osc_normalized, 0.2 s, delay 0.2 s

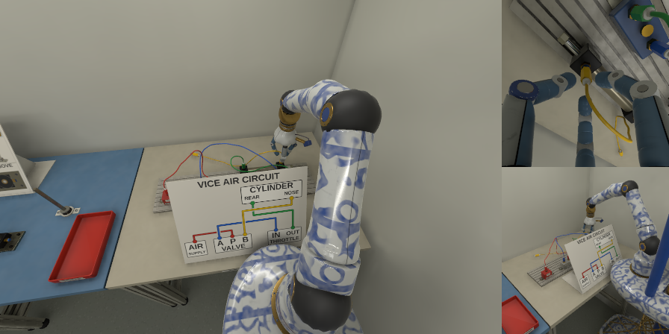R 577 -71 118, 1 0 -100, -30 95 0, 27, tips 0 -21 146, 19 11 147, -19 11 147. Base. Head -8 50. Camera 17 140 735, 64 -9 -77, -14 -99 0

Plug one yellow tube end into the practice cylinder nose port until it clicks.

[-0.005, -0.001, -0.004, 0.000, 0.000, 0.000, 0.77, 0.000, 0.025, 0.000, -0.023, -0.014, 0.000, 0.023, -0.013, 0.000, 0.000, 0.000, 0.000, 0.000, 0.000]
